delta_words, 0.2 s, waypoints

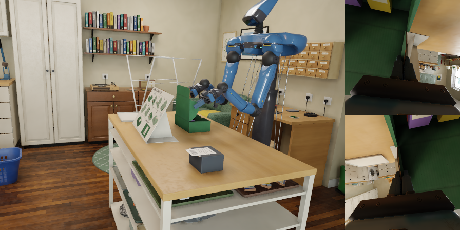R 72 305 1835, -77 53 -35, 40 -1 -91, 8. L 158 305 1624, -79 53 -30, 35 0 -94, 8. Base. Camera 1309, 1 22 98, 100 -5 0

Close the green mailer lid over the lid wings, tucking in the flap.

R right 2 near 6 cw 9 open 1 L left 3 away 5 ccw 9 open 1 B500500500
